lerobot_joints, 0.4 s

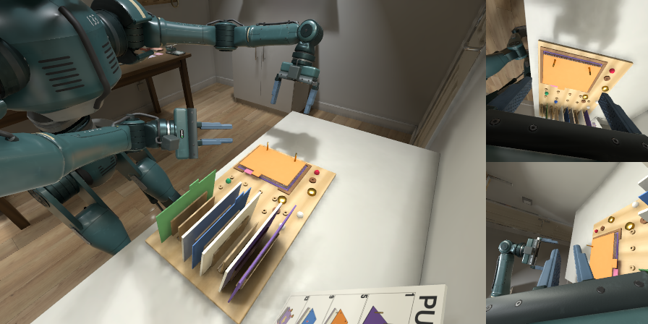R joints 90 26 -120 126 -19 -65 -11, 448 43 225, 78 60 -18, 21 -52 -83, 22. L joints 75 46 -66 62 97 -98 90, 545 317 191, -11 -37 -92, 96 -28 -1, 110. Torso joints 386. Base. Camera 664 -380 522, -30 72 -63, 93 37 -2
{"right_j1.pos": 89.8, "right_j2.pos": 26.0, "right_j3.pos": -120.2, "right_j4.pos": 126.4, "right_j5.pos": -18.6, "right_j6.pos": -64.8, "right_j7.pos": -11.2, "right_grip.pos": 20, "left_j1.pos": 75.3, "left_j2.pos": 46.3, "left_j3.pos": -65.6, "left_j4.pos": 62.1, "left_j5.pos": 97.2, "left_j6.pos": -98.1, "left_j7.pos": 89.8, "left_grip.pos": 100, "t1.pos": 386.4, "forward.pos": 0.0, "left.pos": 0.0, "turn_left.pos": 0.0}

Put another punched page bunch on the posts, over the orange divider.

{"right_j1.pos": 101.0, "right_j2.pos": 52.0, "right_j3.pos": -126.3, "right_j4.pos": 126.9, "right_j5.pos": -37.5, "right_j6.pos": -24.1, "right_j7.pos": -12.4, "right_grip.pos": 20, "left_j1.pos": 75.3, "left_j2.pos": 46.3, "left_j3.pos": -65.6, "left_j4.pos": 62.2, "left_j5.pos": 97.2, "left_j6.pos": -98.2, "left_j7.pos": 89.9, "left_grip.pos": 100, "t1.pos": 386.5, "forward.pos": -0.2, "left.pos": 0.1, "turn_left.pos": 0.0}
